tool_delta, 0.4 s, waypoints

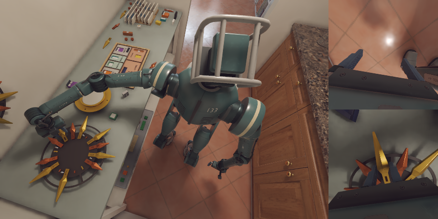R -530 807 276, -2 100 -1, 76 3 64, 33. L 516 1369 167, 1 100 0, -88 1 47, 110. Base. Camera 1664, 4 88 48, 100 -5 0

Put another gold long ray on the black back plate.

R500500504500500500490 B499500500
